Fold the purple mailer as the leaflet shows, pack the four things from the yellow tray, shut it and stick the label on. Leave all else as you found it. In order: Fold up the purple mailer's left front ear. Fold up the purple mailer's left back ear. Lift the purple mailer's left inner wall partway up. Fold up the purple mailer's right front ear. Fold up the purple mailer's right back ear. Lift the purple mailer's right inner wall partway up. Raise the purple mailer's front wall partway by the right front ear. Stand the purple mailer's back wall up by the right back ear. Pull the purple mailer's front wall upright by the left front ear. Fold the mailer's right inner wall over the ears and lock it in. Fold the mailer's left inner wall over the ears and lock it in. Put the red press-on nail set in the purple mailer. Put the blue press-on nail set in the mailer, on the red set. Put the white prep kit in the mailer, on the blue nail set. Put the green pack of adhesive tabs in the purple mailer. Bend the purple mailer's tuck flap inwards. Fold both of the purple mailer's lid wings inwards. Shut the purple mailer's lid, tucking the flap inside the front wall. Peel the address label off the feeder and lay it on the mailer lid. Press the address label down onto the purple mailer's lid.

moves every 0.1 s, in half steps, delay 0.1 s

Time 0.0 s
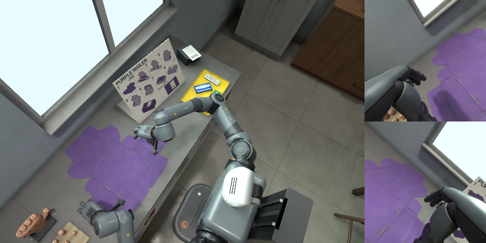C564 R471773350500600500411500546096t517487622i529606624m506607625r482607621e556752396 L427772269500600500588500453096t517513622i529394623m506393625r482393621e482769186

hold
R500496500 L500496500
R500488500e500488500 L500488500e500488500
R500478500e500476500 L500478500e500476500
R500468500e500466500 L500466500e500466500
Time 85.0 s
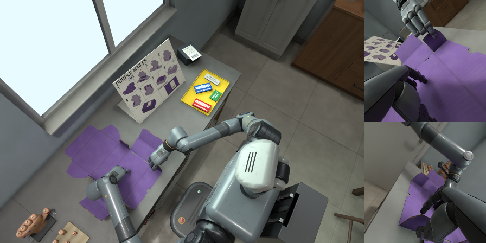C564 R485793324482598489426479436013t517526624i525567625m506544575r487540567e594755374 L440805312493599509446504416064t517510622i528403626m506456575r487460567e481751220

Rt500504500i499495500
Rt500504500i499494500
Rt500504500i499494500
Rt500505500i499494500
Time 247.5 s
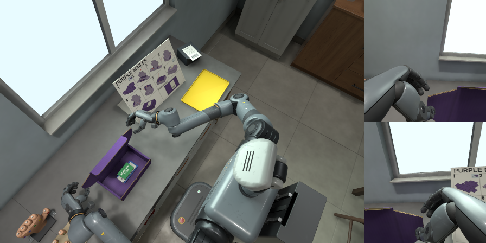C564 R453763361443572460433487573028t517525623i525569624m506570624r485571621e583742388 L408763292511572569595513471029t517475623i526430624m506429624r485429621e500759207

R489508483t500498501i500502501m500500501 L511508517t499503500i500499500m500501500
R494504492499500502500i500502500e495502496 L508504509
Lt500504501
Rt500499500i500501500 L500500500
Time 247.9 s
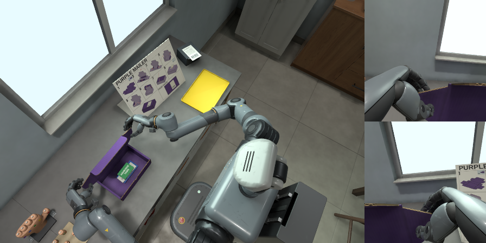C564 R451765358441570459433486573030t517524624i526570625m506570625r485571621e582744386 L410764296512570570595513471030t516476623i526430624m506430624r485429621e501759208

Lm500499500
Rt500504499i500498500m500496499r500497500 Lt500498500i500501500m500502500r500504500
Rt500506500i500495500m500494500r500495500 Lt500494500i500503500m500505500r501506500
Rt500505500r500495500
Rt500503500i500495500m500495500r500495500 Lt500495500i500503500m500505500r501506500
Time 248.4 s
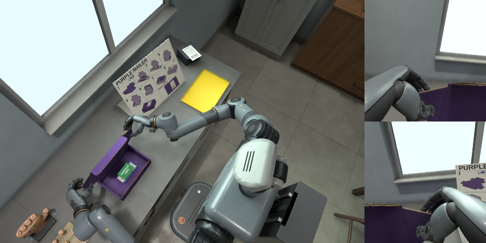C564 R451765358441570459433486573023t517527623i525567625m506566625r486568621e582744386 L410764296512570570595513471026t517474624i526431624m506433624r486434621e501759208

Rt500504500i500495500m500494500r500495500 Lt500496500i500503500m500505500r501506500
Ri500495500m500494500r500495500 Lt500496500i500504500m500505500r501506500
Rt500504500i500495500m500495500r500495500 Lt500496500m500505500r501506499
Rt500504500i500495500m500494500r500495500 Lt500496500i500504500m500505500r501506499
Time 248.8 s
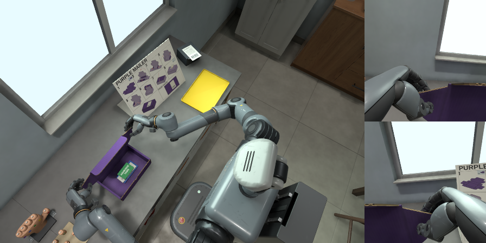C564 R451765358441570459433486573013t517531624i525562625m506560625r486562621e582744386 L410764296512570570595513471016t517469624i525435624m506439624r486440621e501759208

Rt500504500i500495500m500494500r500495500 Lt500496500i500504500m500505500r501506500
Rt500504500i500495500m500494500r500495500 Lt500496500m500505500
Rt500504500i499495500r500495500 Lt500495500i500504500m500505500r500499500
Rt499500500i499494500m500499499r500495500 Lt500500499i500504500m500505500
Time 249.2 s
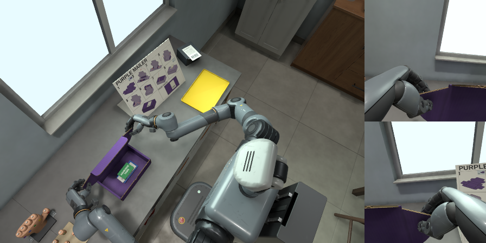C564 R451765358441570459433486573003t517535624i524556625m506554626r487556621e582744386 L410764295512570570595513471007t517466624i525439624m506445625r487445622e501759208

Rt500506498i500497499m500497498r501493500 Li500504500
Rt501513495i500495497m500495497r500497499 Li500504500m500500499
Rt502516494i500495496r500497499 Li500504500
Rt502517494i500494497m500495498r500496498 Li500504500
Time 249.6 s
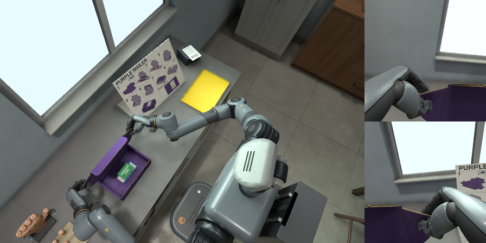C564 R451765358441570459433486573000t517536623i524552624m506553625r487553622e582744386 L410764296512570570595513471005t517466623i524444624m506447625r487444621e501759208

Rr500497498 Lt500501500
Rt502516494m500494497 Lt501494499i500502499m500502500r500501500
Lt501488496i500505497m500504498r500502499
Rr500498499 Lt502483494i499507496m500505497r500503499
